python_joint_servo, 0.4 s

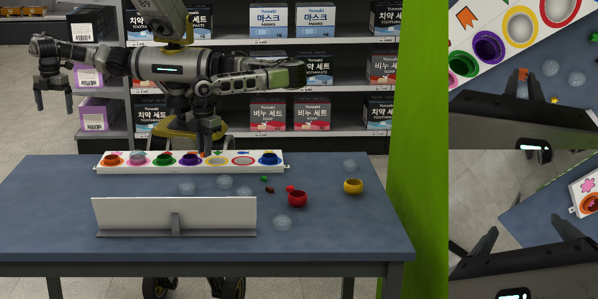R joints 143 77 -126 122 -72 98 -135, 331 -329 173, 0 0 -100, 4 100 0, 110. L joints 103 60 -100 121 97 -88 35, 373 229 92, 0 0 -100, 43 90 0, 20. Torso joints 371. Base. Camera 1926 822 779, -88 -30 -38, -31 95 -2
right.servo_j([2.498, 1.344, -2.193, 2.133, -1.264, 1.713, -2.349])
right.gripper.move(0.110)
left.servo_j([1.804, 1.041, -1.748, 2.106, 1.685, -1.531, 0.611])
left.gripper.move(0.020)
torso.move(0.371)
base.move(0.000, 0.000, 0.000)

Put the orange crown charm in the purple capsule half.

left.servo_j([1.787, 0.990, -1.718, 2.185, 1.692, -1.531, 0.435])
left.gripper.move(0.016)
